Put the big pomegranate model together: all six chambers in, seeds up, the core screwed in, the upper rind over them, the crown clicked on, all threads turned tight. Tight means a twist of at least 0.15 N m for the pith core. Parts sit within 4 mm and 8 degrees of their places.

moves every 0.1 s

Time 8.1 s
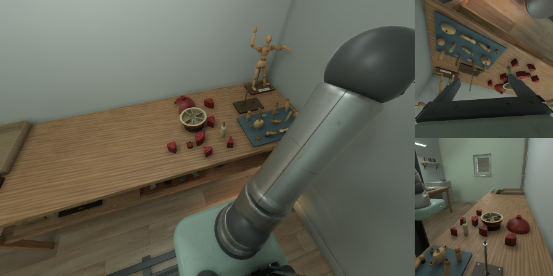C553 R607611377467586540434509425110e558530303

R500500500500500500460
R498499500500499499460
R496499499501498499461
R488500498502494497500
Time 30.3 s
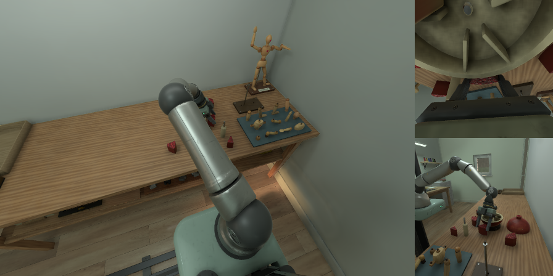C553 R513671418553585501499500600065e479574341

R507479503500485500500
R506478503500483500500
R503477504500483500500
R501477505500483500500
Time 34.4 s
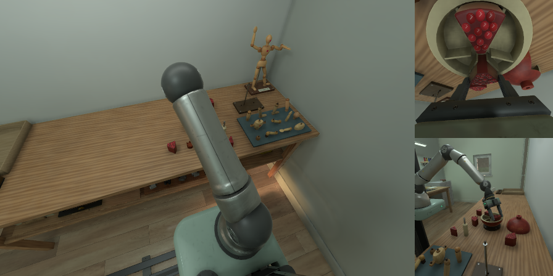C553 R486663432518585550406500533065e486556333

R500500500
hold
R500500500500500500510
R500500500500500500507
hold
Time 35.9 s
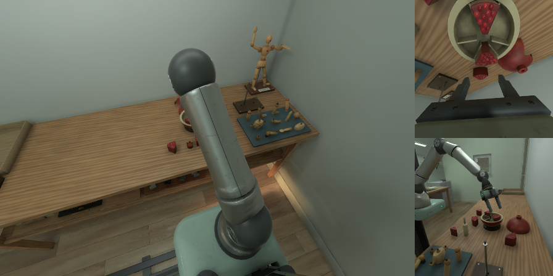C553 R489646429515586549407495536066e493546327

R516480484497509513500
R518486483497511514500
R518490481496511514500
R520494480496511515500
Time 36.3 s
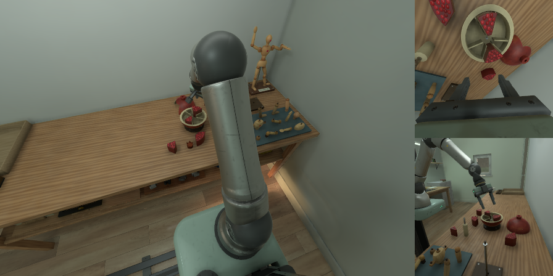C553 R497640421503590543417478552066e507537322

R522496480496511515500e528487490
R521499480495511514500
R520501480494510514500
R521502479494510514500
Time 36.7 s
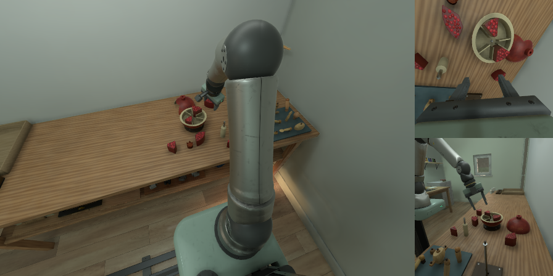C553 R506640412490592537433466566066e520532318

R521503479494511513500
R520505480493511513500
R520506480492511513500
R521507480492511513500
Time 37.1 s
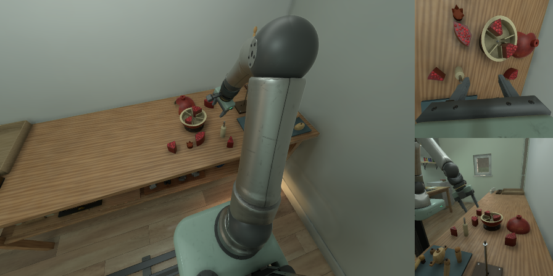C553 R516642402477593530454462580066e531530315

R520508480492511512500
R519510480492511512500
R518511480491511512500
R519512481491511512500
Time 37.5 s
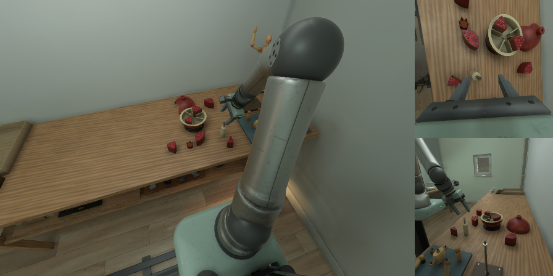C553 R524646394464590523475467591066e539530314

R519514481490510511500
R518515481490510511500
R516516482490510511500
R515518482489510511500
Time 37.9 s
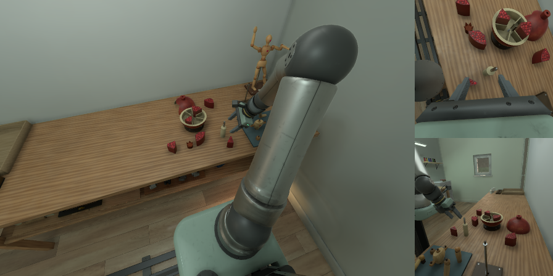C553 R532653385452586516495479598066e548533317

R513520483488510510500e515512514
R511522486488510510500e515515516
R507524488489509509500e517518517
R504524492492507507500e515517516
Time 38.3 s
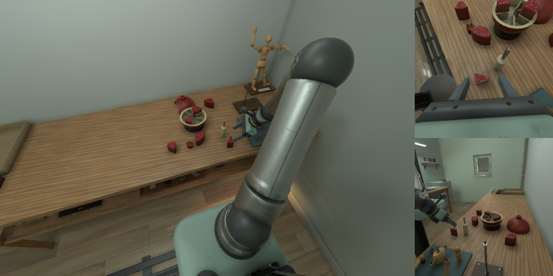C553 R536663379442581510512497599066e555540323

R500521496495504504500
R498514498
R499507499
R499502500500500500500
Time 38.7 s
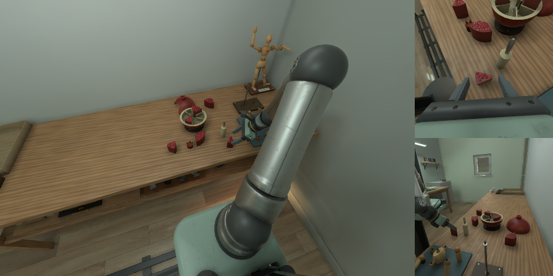C553 R536669378440579509514500599066e558545328

hold
R500500500
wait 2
R500501500
R499503500
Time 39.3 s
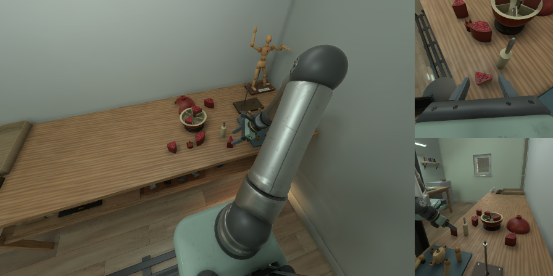C553 R535669379440579509514500599066e559545328

R499505501
R499506500
R498506500
R498505500
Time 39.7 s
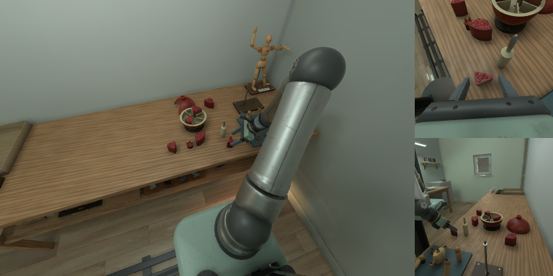C553 R535672379440579509514500599066e559546329

R499505500
R499505500
R499505501
R499506501
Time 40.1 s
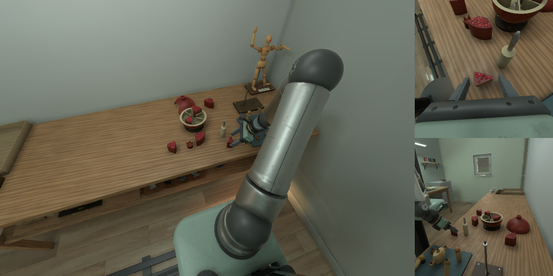C553 R534674379440579509514500599066e560548331

R499506500
hold
hold
hold
R500500500500500500460
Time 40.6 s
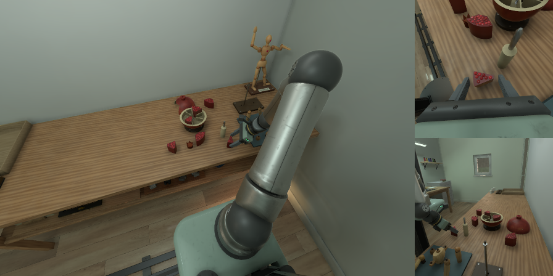C553 R534675379440579509514500599066e561549331

R500500500500500500460
R500500500500500500460
R500500500500500500490
R500500500500500500490
R500500500500500500490
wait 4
R500497500
R500492500
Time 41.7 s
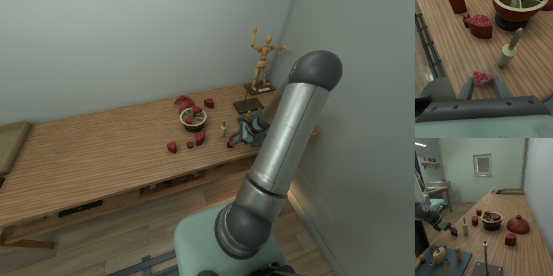C553 R534675379440579509514500599044e560549331

R499481500
R498471501
R497467502500503500500
R496467504500506501500
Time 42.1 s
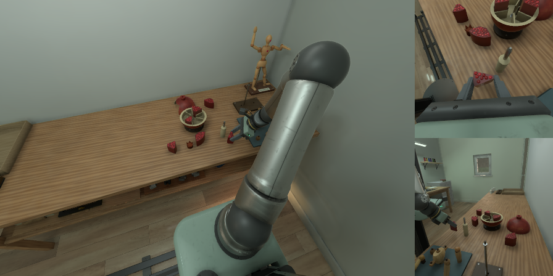C553 R533663379440580510516500599044e556541325

R494470506500511501500
R493473508500516500500
R492474508500518500500
R492475509500518500500
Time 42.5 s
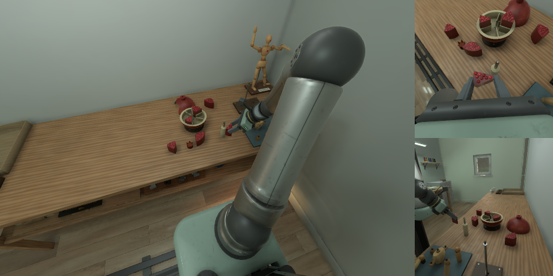C553 R530651382444579523537500593044e550533315

R491476510500518500500
R489477511500518501500
R487478512500518501500
R487479512500518500500
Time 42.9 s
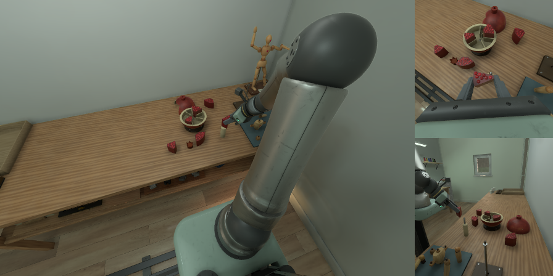C553 R525640387452579538562500579044e542527306

R486480513500518500500
R485482513500518500500
R484483514500518500500
R483484514501518500500
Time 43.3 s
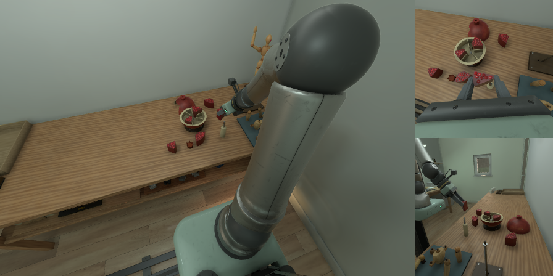C553 R519632393464579549581500558044e535523299

R483486515500518500500
R483488515500518500500
R483490514500517500500
R484491513500516500500
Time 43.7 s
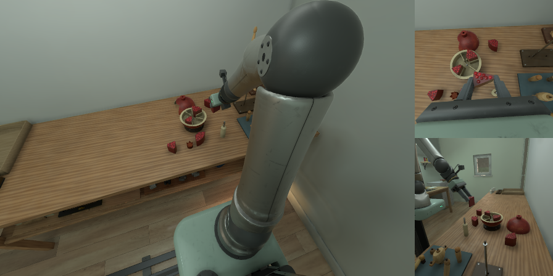C553 R511627400479579557594500534044e528522297

R485493513500515500500
R485495512500514500500
R485496511500513500500e472504502
R484496511500514500500e469506503
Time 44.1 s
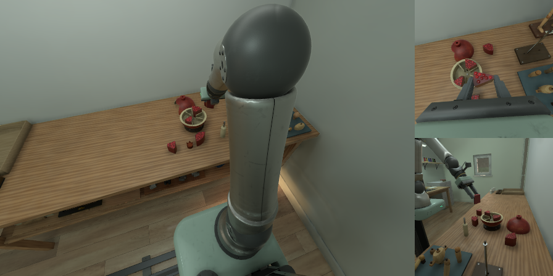C553 R505624405492579560599500514044e516524297

R484497512500515500500
R481498513500516500500
R481499515500518500500
R480501515501519500500
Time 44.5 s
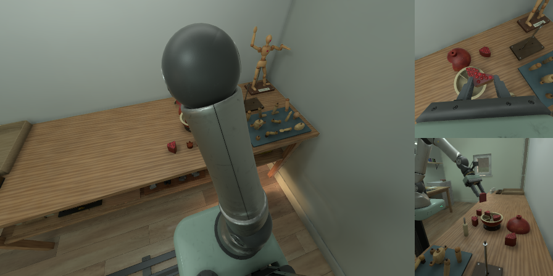C553 R497623411507580560599500489044e496529299

R480503515501518500500
R480504514501518500500
R480506514500518500500
R480509513500518500500
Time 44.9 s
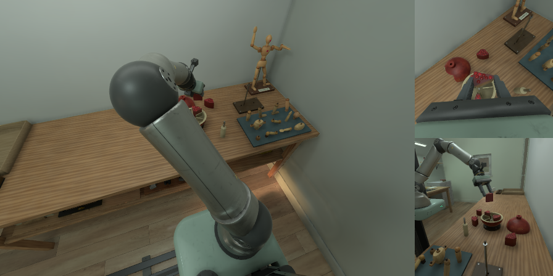C553 R488625418524579556592500461044e475542302

R482511513500518500500
R483513512500518500500
R484516511501518500500
R486519509501518500500
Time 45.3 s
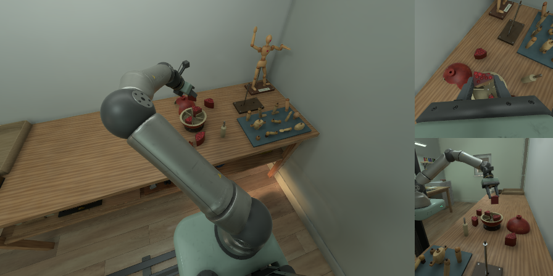C553 R480631423539579547578500437044e461558308

R488521508500518500500
R490523507500517500500
R492524505500517501500
R495524502500514501500
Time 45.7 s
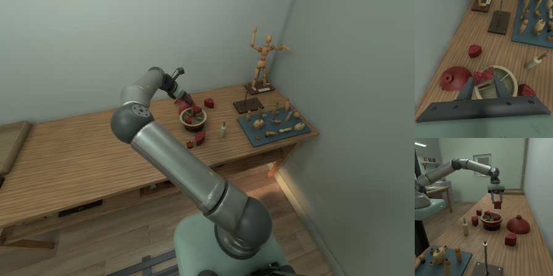C553 R475641426550579535557500418044e456575317

R498523501500508500500
R499518500500503500500
R499511500500501500500
R500505500
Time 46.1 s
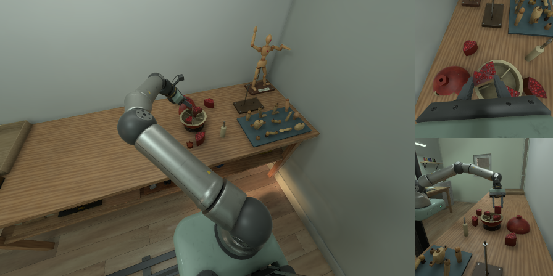C553 R475649426553579531551500414044e454581321

hold
hold
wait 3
R499500500
R499502500
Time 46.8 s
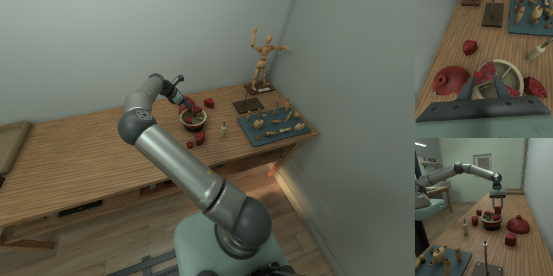C553 R475650426553579531551500414044e454581321

R499506500
R499510500500501500500
R499513501
R500513501
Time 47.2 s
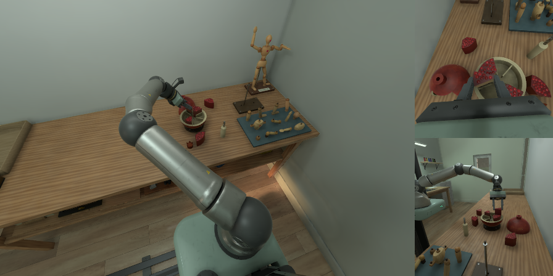C553 R474654426553579530550500413044e454584321

R500512500
R500511499
R500510500
R500509500
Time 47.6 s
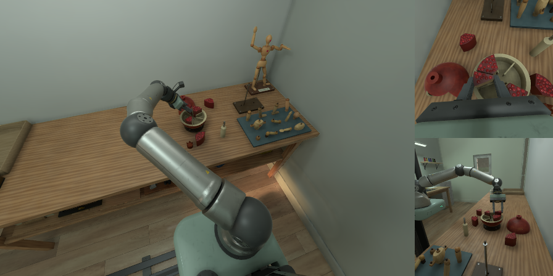C553 R474659426553579530550500413044e453586322

R500509500
R500509500
R500507500
R500504500
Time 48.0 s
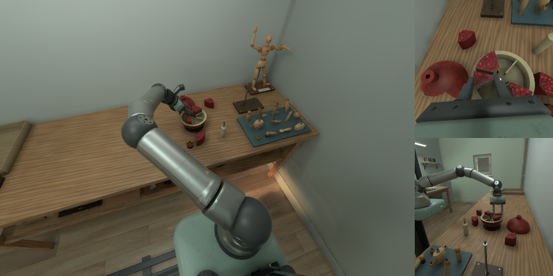C553 R474663426553579530550500413044e453588323

hold
hold
R500500500500500500510
R500500500500500500507
